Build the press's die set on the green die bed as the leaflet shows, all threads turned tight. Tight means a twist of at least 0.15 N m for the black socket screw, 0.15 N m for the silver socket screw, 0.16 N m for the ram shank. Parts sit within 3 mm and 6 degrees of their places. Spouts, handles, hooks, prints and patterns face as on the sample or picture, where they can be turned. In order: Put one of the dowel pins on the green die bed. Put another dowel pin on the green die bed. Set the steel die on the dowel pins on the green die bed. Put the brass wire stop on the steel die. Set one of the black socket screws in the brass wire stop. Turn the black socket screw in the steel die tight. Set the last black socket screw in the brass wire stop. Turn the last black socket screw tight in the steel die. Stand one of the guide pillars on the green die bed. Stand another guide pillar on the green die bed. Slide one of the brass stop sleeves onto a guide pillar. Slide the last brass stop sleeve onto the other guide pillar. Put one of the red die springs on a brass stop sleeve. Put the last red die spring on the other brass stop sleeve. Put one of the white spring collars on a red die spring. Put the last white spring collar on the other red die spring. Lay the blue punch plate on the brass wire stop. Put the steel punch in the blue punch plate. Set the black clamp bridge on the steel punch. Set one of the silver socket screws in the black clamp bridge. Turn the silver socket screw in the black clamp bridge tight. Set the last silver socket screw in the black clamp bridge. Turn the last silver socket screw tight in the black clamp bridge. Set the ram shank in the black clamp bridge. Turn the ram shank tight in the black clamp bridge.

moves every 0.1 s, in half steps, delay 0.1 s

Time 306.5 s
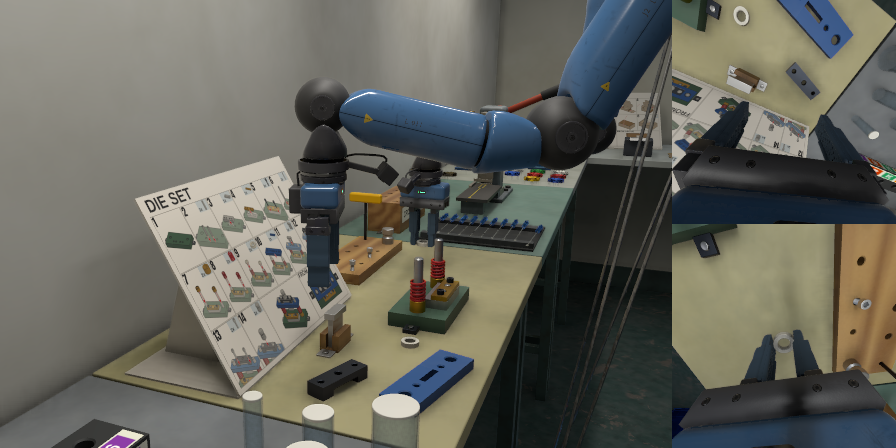C514 R547598590500600501408499539027e626538580 L497577472500600500489500401094e576528472

R502426403
R502432400
R503440397
R504450395
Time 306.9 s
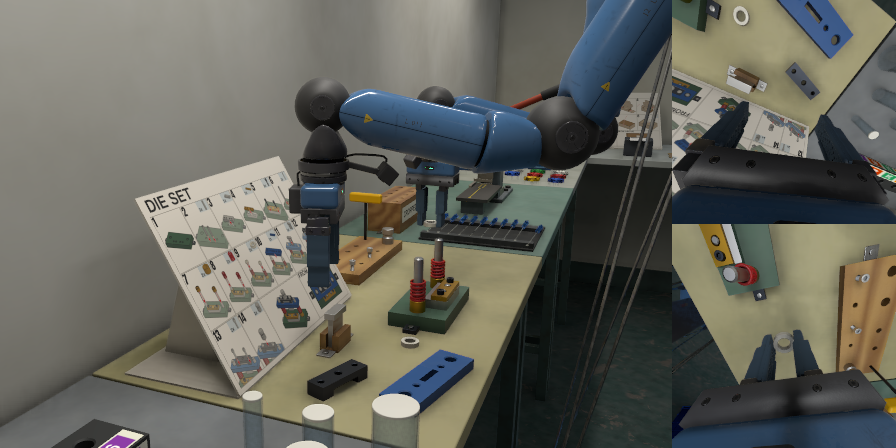C514 R548583568500600501408499539027e626538579 L497577472500600500489500401094e576528472

R503476402
R503502416
R501522443
R500532474
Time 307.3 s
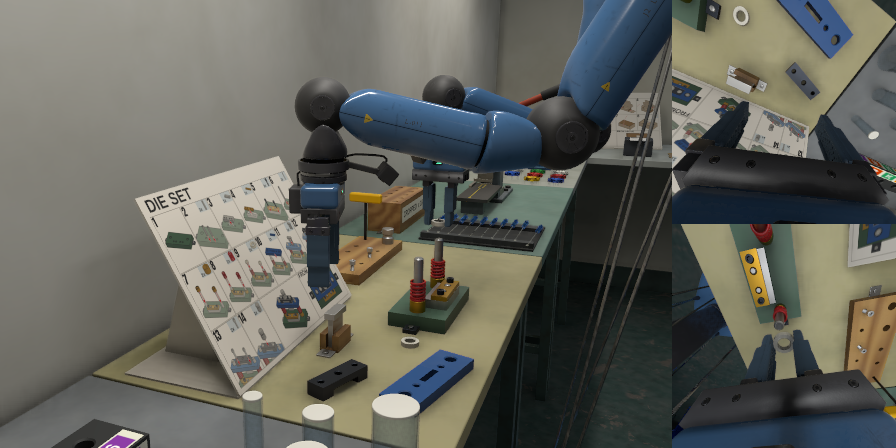C514 R549579548500600501408500539027e622538576 L497577472500600500489500401094e576528472

R499520491
hold
R500500500
hold
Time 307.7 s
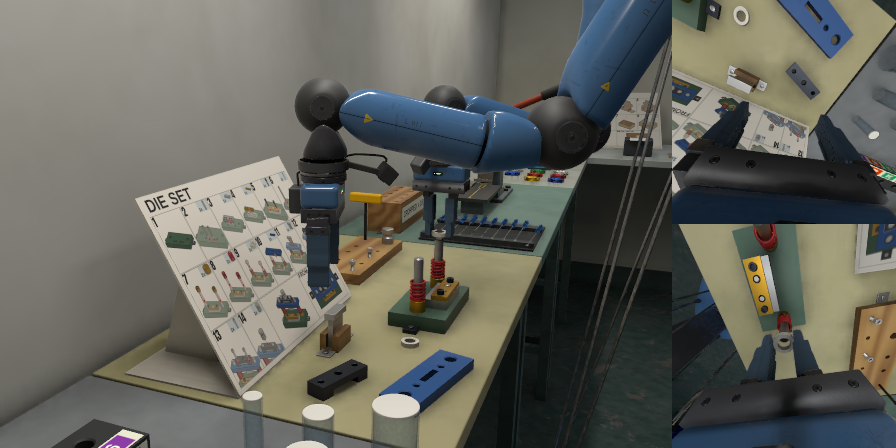C514 R549583546500600500408500539027e622538576 L497577472500600500489500401094e576528472

hold
R499502498
hold
R499502498
R500504500
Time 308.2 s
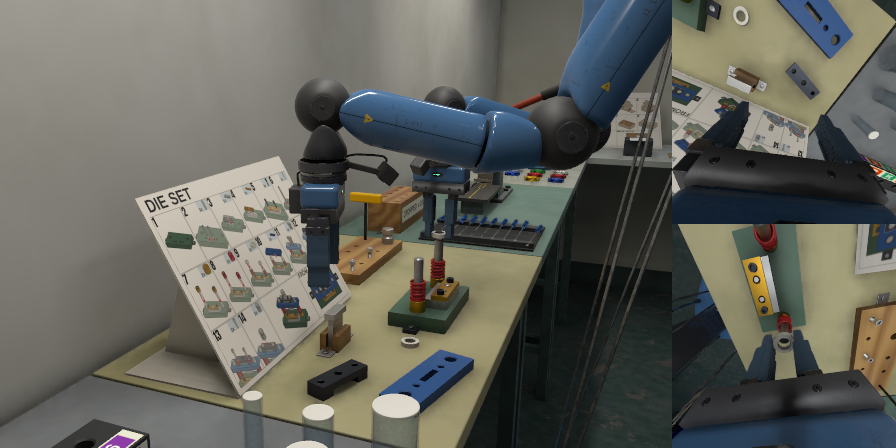C514 R548583546500600500408500539027e622538576 L497577472500600500489500401094e576528472

R500510500
R500516500
R500526500
R500536500
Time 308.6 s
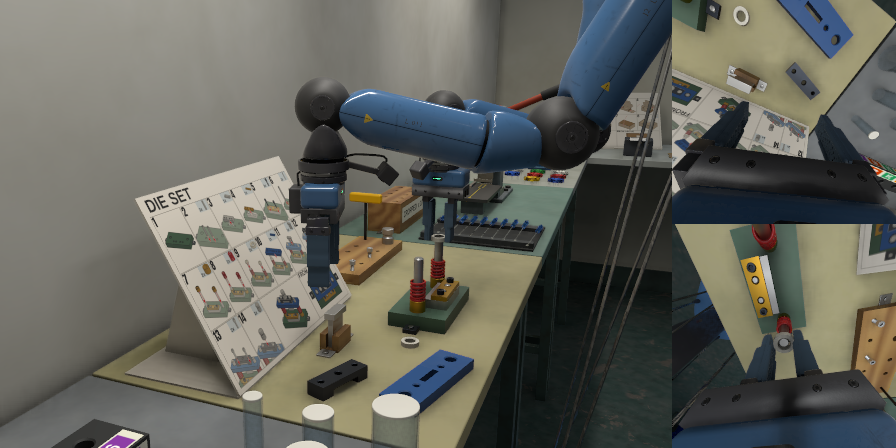C514 R548586546500600500408500539027e622538576 L497577472500600500489500401094e576528472

R500540500
R501538502
R501524502
hold
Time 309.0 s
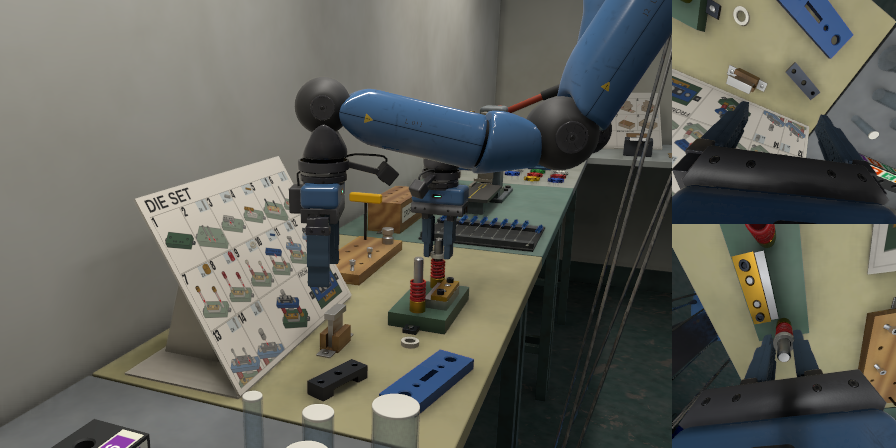C514 R548594546500600500408500539027e622538576 L497577472500600500489500401094e576528472

hold
hold
R502502499500500500515 L521516515500482500460
R502500499 L546536533500464500460
